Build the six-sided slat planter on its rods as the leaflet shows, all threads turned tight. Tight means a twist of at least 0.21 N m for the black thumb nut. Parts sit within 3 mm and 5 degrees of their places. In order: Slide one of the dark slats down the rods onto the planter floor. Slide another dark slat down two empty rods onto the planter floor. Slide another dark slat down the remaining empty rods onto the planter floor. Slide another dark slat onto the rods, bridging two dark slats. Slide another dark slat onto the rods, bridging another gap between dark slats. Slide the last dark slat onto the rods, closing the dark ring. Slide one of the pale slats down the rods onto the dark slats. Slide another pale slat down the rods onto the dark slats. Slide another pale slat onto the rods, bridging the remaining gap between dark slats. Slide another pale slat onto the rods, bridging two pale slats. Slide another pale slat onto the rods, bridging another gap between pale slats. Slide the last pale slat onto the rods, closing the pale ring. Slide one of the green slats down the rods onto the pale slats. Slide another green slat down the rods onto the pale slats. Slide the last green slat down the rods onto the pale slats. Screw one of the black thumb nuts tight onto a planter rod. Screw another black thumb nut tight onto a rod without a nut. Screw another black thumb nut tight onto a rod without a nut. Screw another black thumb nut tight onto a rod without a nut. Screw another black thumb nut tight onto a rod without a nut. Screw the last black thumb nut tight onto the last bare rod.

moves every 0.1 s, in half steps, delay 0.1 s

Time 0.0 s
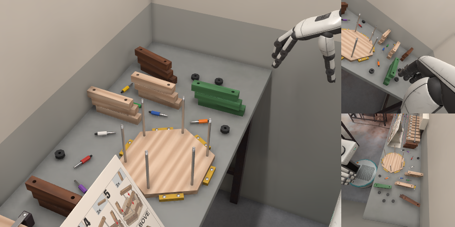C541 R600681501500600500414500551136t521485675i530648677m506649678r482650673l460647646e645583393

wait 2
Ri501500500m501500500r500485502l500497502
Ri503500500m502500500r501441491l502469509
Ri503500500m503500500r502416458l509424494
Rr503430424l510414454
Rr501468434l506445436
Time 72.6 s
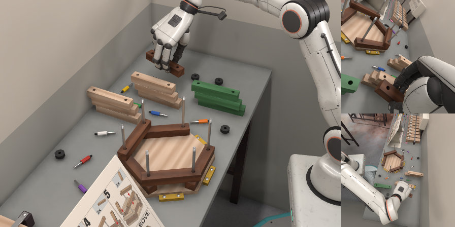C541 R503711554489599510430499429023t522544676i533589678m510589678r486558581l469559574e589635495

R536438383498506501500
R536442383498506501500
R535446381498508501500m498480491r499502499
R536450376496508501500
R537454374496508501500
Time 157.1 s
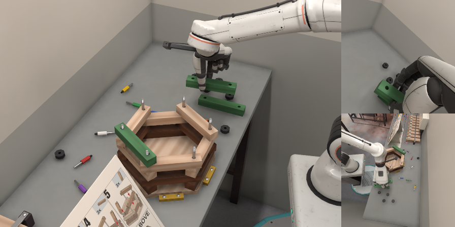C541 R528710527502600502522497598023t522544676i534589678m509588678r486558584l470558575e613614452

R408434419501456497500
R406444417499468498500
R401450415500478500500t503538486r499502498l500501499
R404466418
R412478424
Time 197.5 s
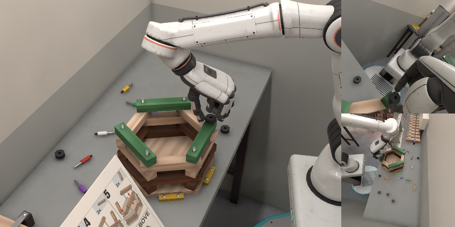C541 R531699470500600501600500494018t519539676i523594678m509562595r486559585l469559576e597617451

Rt501500500m500500503r500499506
R501488502t501495500i499505500m500501503r500501505l501498504
R501472502r500500503l500500503
R485458501503488501500m499501503
R461452499511464500500m499501502
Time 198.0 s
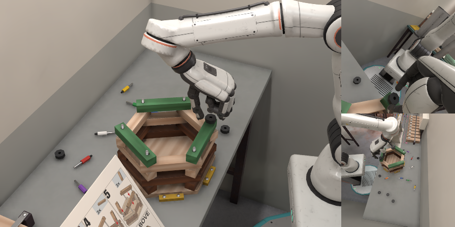C541 R531696470500600501600500494023t521535677i522598678m509561603r486557593l470555583e597617451

R435458498518444502500
R414472497521430505500m500501501
R400486500522424509500
R390496502522422513500
R384502504519424517500
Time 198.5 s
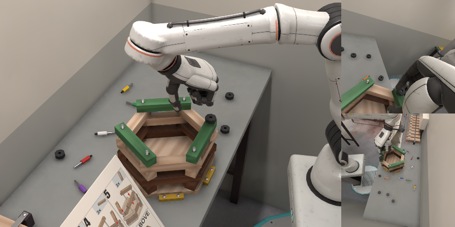C541 R512687471494599513590500544026t521534677i522600678m509562605r486557593l470555584e591619446

R380510504517428517500
R378516504513434519500
R382522505509442520500
R383528507505448519500
R382532505504454518500
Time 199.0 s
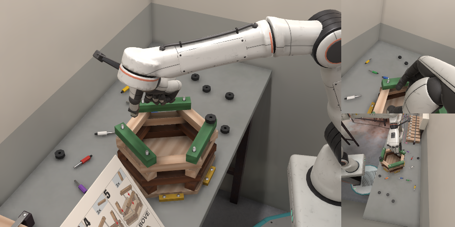C541 R479690473472595516548499588026t521534677i522600678m509562605r486557593l470555584e587621443

R381536505503468514500
R382540505502484510500
R383548507500492506500
R389552505
R395558504
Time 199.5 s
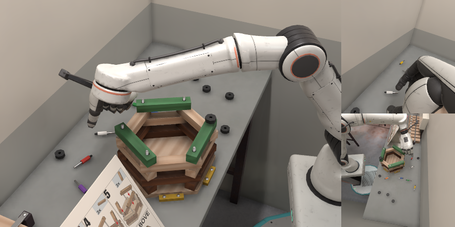C541 R447701474462592510525500597026t521534677i521600678m509562605r486557593l470555584e569632443

R403564503
R415570506
R427580505
R442586504
R465570502
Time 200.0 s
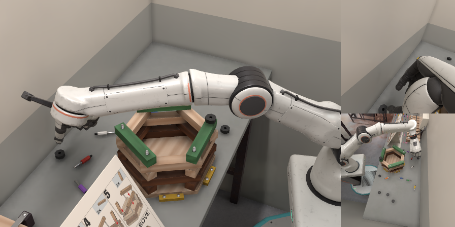C541 R422719475462592510525500597026t521534677i521600678m509562605r486557593l470555584e546659442

R484548502
R496522499
hold
hold
R503498501
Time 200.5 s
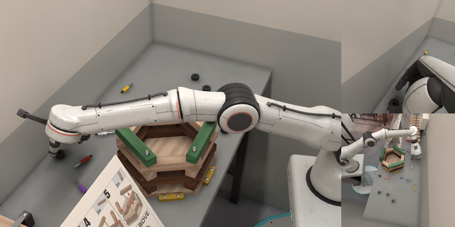C541 R417730476461591510525500597026t521534677i521600678m509562605r486557593l470555584e541668442

R503502501t500504500i500495500
R504516499t500506500i500493500
R503530497
R503532497501502502500t500505500i500493500
R502526499t500504500i500493500
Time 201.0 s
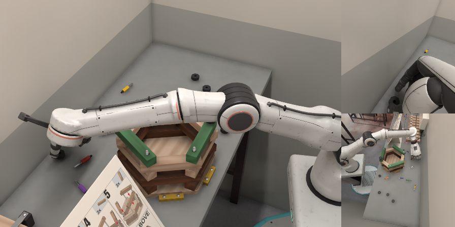C541 R417734475461591510525500597018t521539677i522594679m509562605r486557593l470555584e541668442

R502514499t500504500i500493500
R503506501t500500499i500497499
R503502501t500506498i501492497m500500499r500500499l500500499
Rt501513497i502487496m500499495r500500496l501500496
Rt501518495i502484495l501501496
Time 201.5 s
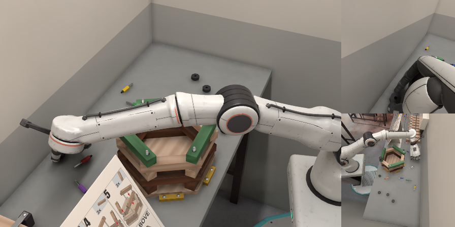C541 R417738475460591511525500597013t522541676i522588678m509562605r486557593l470555584e541669441

Rt501517496m500500495r500500496l501501496
Rm500500495r500500496l501501496
Rr500500496
R503494501m500500496r500501496l500501497
R504476501m500500496r500501496l500501497
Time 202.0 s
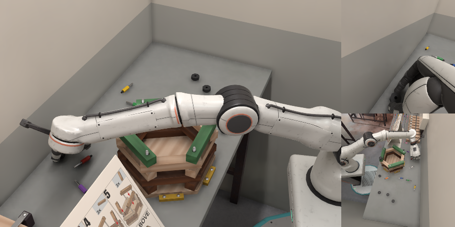C541 R417738475460591510525500597011t522542676i522587678m509562597r486557587l470557578e541669441

R508456499498498501500
R519436493500488500500m500500496r499501496l500501497
R532432488500480500500
R541428485500476500500m500501497r499502498l500501498
R547436483500472500500
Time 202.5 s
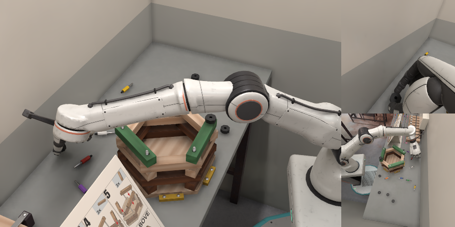C541 R420726473459591507518500598011t521542676i522588678m509562592r486558581l469558573e547656442

R553442481500464500500m500502498r500502499l500501499
R554444480500460500500
R562444477499456498500
R569444473499452498500
R570444470498450501500
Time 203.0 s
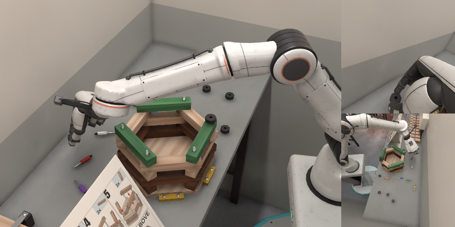C541 R434711466459591493483500599012t521542676i522588678m509564589r486560580l469560572e571630444

R572448469498446501500
R571454472499448498500
R566458471499450498500
R561462474499452498500
R555468476497456499500
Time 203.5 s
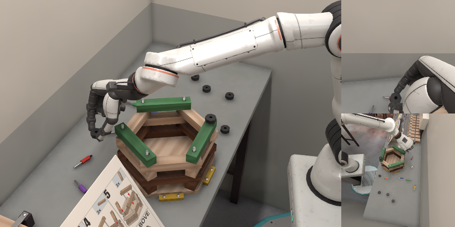C541 R453698457467591476439499580012t521542676i522588678m509564589r486560580l469560572e598617448

R554472478497456499500
R549476478497458499500
R549478478497460499500
R549480476499460498500
R549482476499458498500
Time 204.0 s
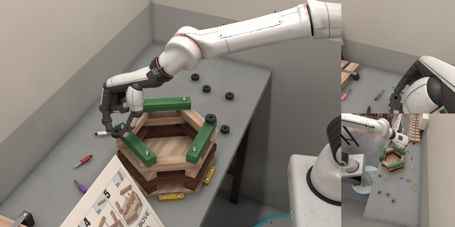C541 R468692450479591465414499550012t521542676i522588678m509564589r486560580l469560572e612614449

R548486474497456499500
R554496472497450497500
R555504469497448497500
R540516477496458499500
R524528485496476499500
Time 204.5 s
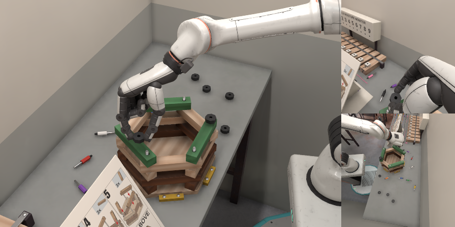C541 R483690442495592460401499510012t521542676i522588678m509564589r486560580l469560572e618613449

R512526493497488499500
hold
hold
hold
hold
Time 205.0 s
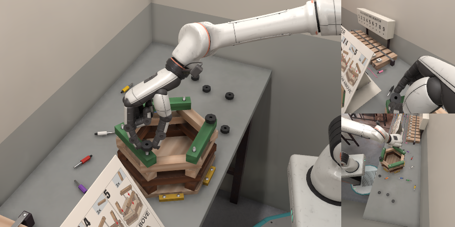C541 R486694440500591459400499499012t521542676i522588678m509564589r486560580l469560572e616613449

R500500500499500498500
R500502500497500497500
R500506500497500497500
R503508501
R503508501
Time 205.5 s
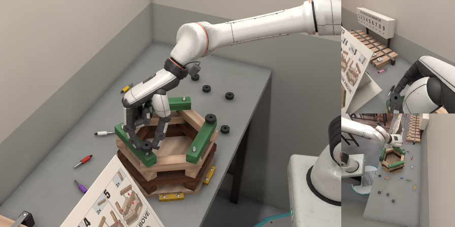C541 R486695440502590457400501499012t521542676i522588678m509564589r486560580l469560572e615613449

R503506501
R502508499
R502506499
R501504502
Rt503516496r499501499
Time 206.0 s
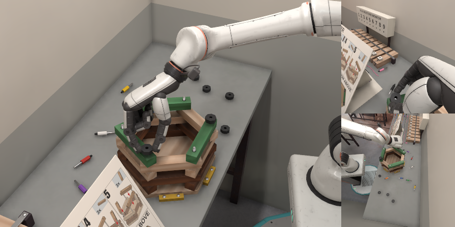C541 R486698439502590457400501499012t521543676i522588678m509564589r486560580l469560572e614613450

R503500501
hold
hold
R503500501500504500500t501511497i501490497
R503500501500508500500t500502499i500498499
R503500501500508500500t500499500i500501500
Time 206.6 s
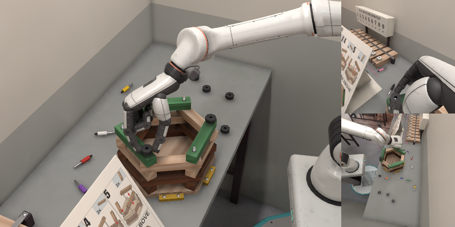C541 R486698440501590457400501500013t522542676i522588678m509564589r485561579l469560572e614613450

R503500501503504501500t500499500i500501500
R501498497516484503500t500498500i500502500
R502496493531462504500t500498500i500502500
R501498491538450505500t500496500i500503500
R501496491537448508500t500498500i499503500
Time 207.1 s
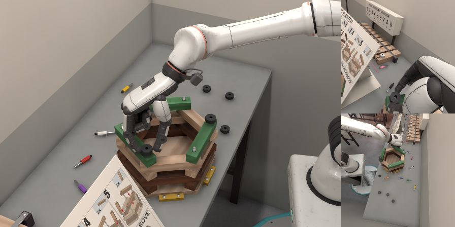C541 R486698440504596472401500485017t521539676i522592678m509564589r485561579l469560572e614613449

R503496490536448512500
R505498492533450514500i500501500m500500501r501500501l500500501
R505498496519470510500i500501500m500501505r501499502l499499502
R502498499506490504500m500498509r501497509l500497507
Rm500498511r500498506l502495507
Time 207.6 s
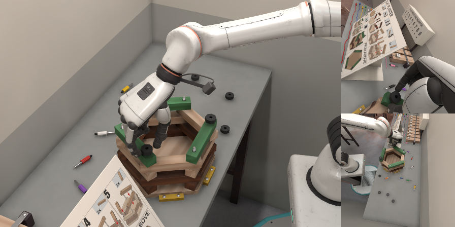C541 R486698439500600500414500449021t521538676i521595678m509565592r486560581l468559574e612614449

Rl502498507
R500498500498500501500m499500503r500498505l501501504
R495498498496500506500m499500503l500501504
R493498492495500508500m499500503r500498504
R498498477496500506500m500500503r499500503
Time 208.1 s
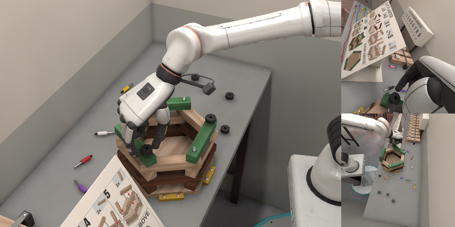C541 R485698439498600498414497449020t521537676i521596678m509562602r487556591l469556583e612614449

R499498462m500500503l501499501
R487500458t502505500r500501502
R468500465t502507500r500501501
R455500489t500510499
R454500513t498509499
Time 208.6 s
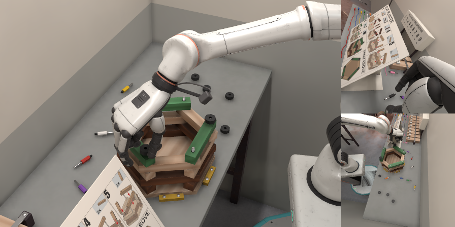C541 R481698430497600497414496449023t524534678i521596678m509562605r486557594l470555584e610614448

R467498538t495506499
R488500554t492501499i501499500
R517502551t491495500m499500500
R540502539t493489502
R549502512t497485503
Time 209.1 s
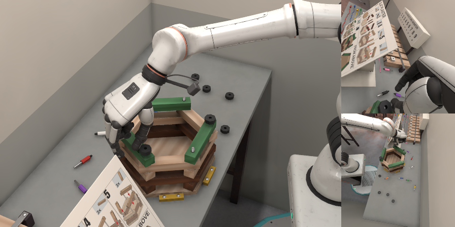C541 R477698439496600497414495449007t518551674i522595678m508562605r486557594l470555585e604615450

R549502488t501485503
R535500468t505490502
R517498460t507495501
R495500457t505500500
R475500467t503503500
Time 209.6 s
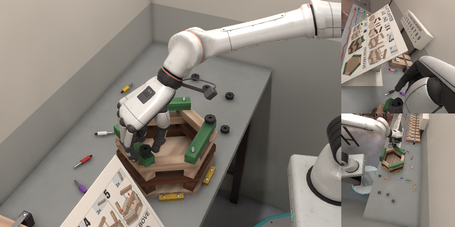C541 R485698434496600497414495449025t520532677i522595678m508562605r486557594l470555584e613613448

R461500487t501505499
R455498506t499508499
R465500532t496506499
R481498552t491507499
R506498557t487500500
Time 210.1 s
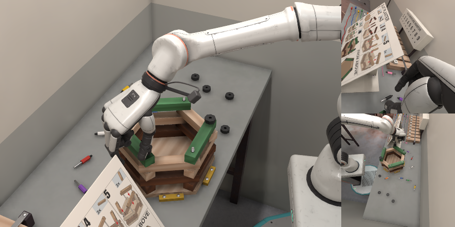C541 R476698433497600497414496449012t531545675i523595678m508562605r486557594l470555584e604615449

R531502548t487491501m499500500
R549504523t493485503
R552504498t498485503
R540500475t502489502i501500500m499500500
R522500462t505494501
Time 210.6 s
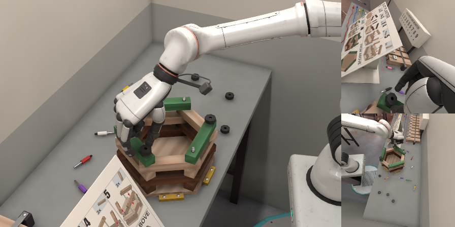C541 R484698439496600497414495449021t514536677i523595678m507562605r486557594l470555584e610614449

R500500460t505500500m499500500
R480500463t506504500i501500500
R465498479t505506499
R454498498t503509499
R458498526t499510499
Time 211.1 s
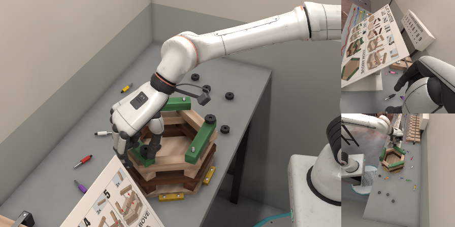C541 R480699430497600497414496449025t525531678i525595678m506562605r486557594l470555584e609614448

R472500546t494508499i500501500
R497500556t489502499
R524502553t488494501
R546502532t491487502
R554504508t496483503
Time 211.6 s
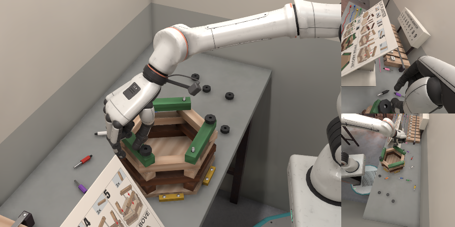C541 R478698440496600497414495449007t518550674i525595678m506562605r486557594l470555584e605615450

R544502482t500485503
R530500466t504490502
R506498457t505496501
R492498460t505500500
R499500473t504504500
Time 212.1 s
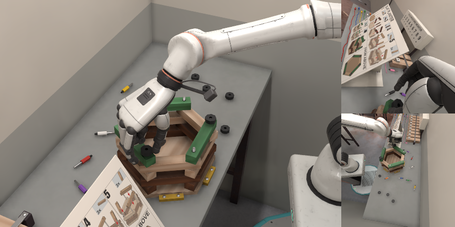C541 R484699433496600497414495449029t519529678i525595678m506562605r486557594l470555584e613613448

R513500489t503507499
R524498519t502507499
R524498542t500505500
R513498540502500495500t499503500
R498500524505496490500
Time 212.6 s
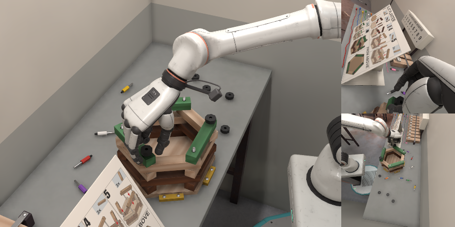C541 R488699436496600497414495449020t522537677i525595678m506562605r486557594l470555584e616613448

R491502516504476494500m499500500
R493500515501452497500
R495498510500438500500
R498500505500434500500i501500500
R501500502499450498500
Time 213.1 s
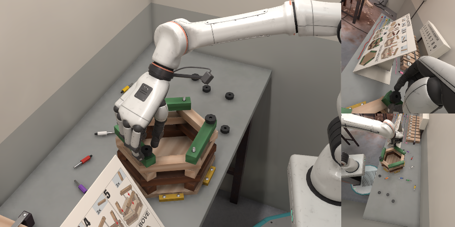C541 R486699439500600500438500422019t521538677i525595678m506562605r486557594l470555584e604615451

hold
R504498499499496498500
R504498499
Rt500502500i498501500
R500498500500502500500t500506500i498497500
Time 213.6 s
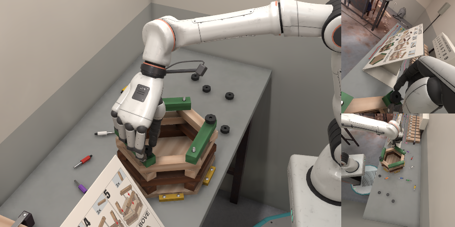C541 R486699439501600500451500413019t521538677i527595678m506562605r486557594l470555584e597617452

R500496500500506500500
R500496500500512500500t500505500i499496500
R502498499500520500500t500500499i500495499
R502498499500538500500m499501501
R502498499501558502500i500495499m500501501
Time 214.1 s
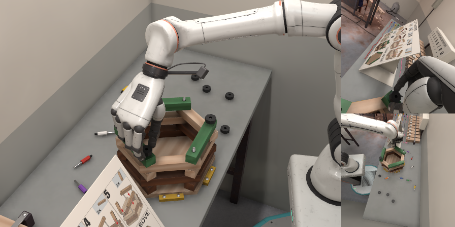C541 R486699439501600500441500419014t521541677i525592678m506561605r486557594l470555584e599616452

R504496501501564502500t501510498i499493498m501501500r500500499l500500499
R504496501501560502500t502521495i501482495m502500496r500500496l500501497
R503498501503558501500t503530491i502473490m502500495l501501496
R502496499503552503500t504529490i503472489m501500495r500500496l501501496
R502498499503548503500i502472489m501500496r500500496l501501496
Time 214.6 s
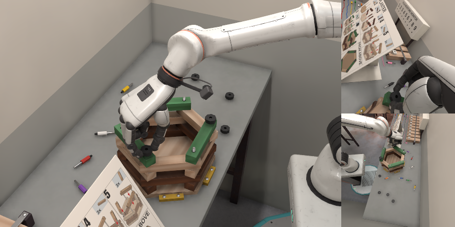C541 R486699439502600499407501463009t519545676i526589678m507562601r486557590l470556581e613613448

R501498502503548501500t506529490m501500496r500500496
R500496500503546501500i499473490m501500496r500501496l500501497
R500496500503546501500t508529490m500500496r500501496l500501497
R501496502501548502500m501500496r500501496l500501497
R501498502501550502500m501500496r500501496l500501497
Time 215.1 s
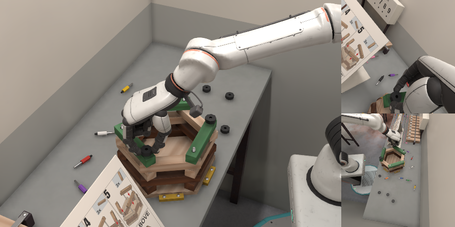C541 R486699439501600499400501506009t519545676i525589678m508562594r486557584l470558576e619613447

R501498502502552499500
R501498502502556499500t506529490m500501497r499502498l500501498
R501496502502564499500
R501496502502570499500
R501496502502572499500m500501499r500502499
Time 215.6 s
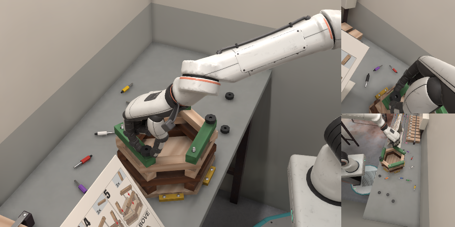C541 R486699439500600499418501557009t521545676i525589678m509563590r486559580l469559573e616613446

R501496502502572499500
R501496502502570499500
R501496502501570497500
R501496502501572497500
R501496502501572497500
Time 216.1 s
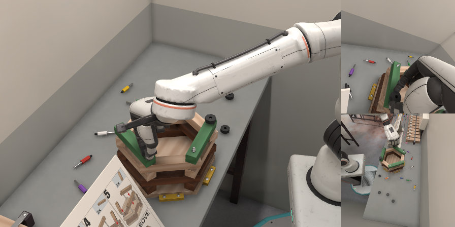C541 R486699439499600500470500595010t521545676i525589678m509564589r486561580l469559572e600616440

R503496501501572497500
R503496503499572496500
R503496503499572496500
R503496503499572498500
R503496503499572498500
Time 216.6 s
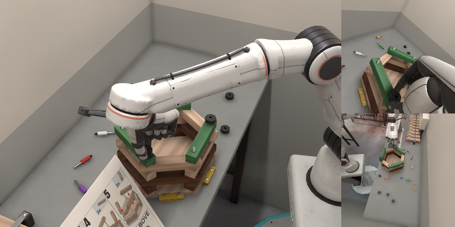C541 R486699439499600501536500593010t521545676i525589678m509564589r486561580l469559572e580625434

R503496501497556499500
R503498501497528499500
hold
hold
R503494501t503522493i501479492
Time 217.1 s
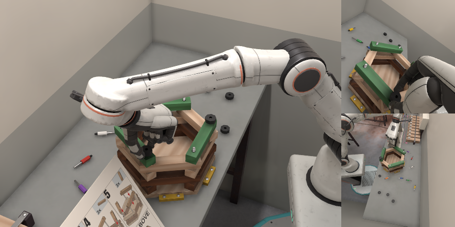C541 R486699439499600501564500577010t521545676i524589678m509564589r486561580l469559572e569633434

Rt501508498i500493498
Rt500499500i501500500
Rt500499500i501501500
Rt500498500i501501500
Rt500498500i500502500
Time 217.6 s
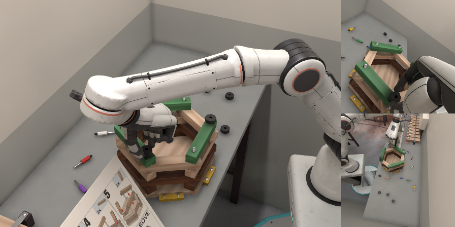C541 R486698439500600500564500577013t521543676i524592678m509564589r486561580l469559572e569633434

hold
hold
R503498503t501497500i499500500m500499506r500499502l501498503
R504498505i498500500m500499508r500497509l500498504
Ri498500500m500499508r500499507l501497508
Ri498501500m500500509r500499504l500499505
